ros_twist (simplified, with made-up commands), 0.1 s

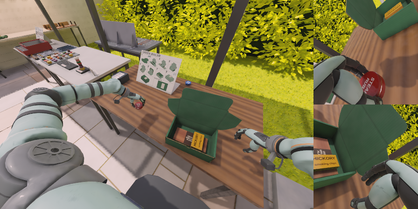R 421 -188 182, 5 2 -100, 86 50 5, 39, tips 13 14 104, 18 65 106, 4 65 105. L 491 378 105, 5 -7 -100, -58 81 -9, 49, tips 13 -8 105, 18 -69 106, 3 -69 105. Base. Head 26 42. Camera 108 37 621, 61 32 -72, 43 -90 -3

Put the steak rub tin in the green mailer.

right_twist: {linear: {x: 0.000, y: 0.000, z: 0.000}, angular: {x: 0.00, y: 0.00, z: 0.00}}
right_gripper: {position: 0.039}
right_thumb: {thumb_x: 0.000, thumb_y: 0.000, thumb_z: 0.000}
right_index: {index_x: 0.000, index_y: 0.000, index_z: 0.000}
right_middle: {middle_x: 0.000, middle_y: 0.000, middle_z: 0.000}
left_twist: {linear: {x: -0.028, y: -0.073, z: 0.165}, angular: {x: 0.02, y: 0.00, z: 0.26}}
left_gripper: {position: 0.034}
left_thumb: {thumb_x: 0.000, thumb_y: 0.000, thumb_z: 0.000}
left_index: {index_x: 0.000, index_y: 0.000, index_z: 0.000}
left_middle: {middle_x: 0.000, middle_y: 0.000, middle_z: 0.000}
cmd_vel: {linear: {x: 0.000, y: 0.000}, angular: {z: 0.00}}
head: {pan: 0.00, tilt: 0.00}
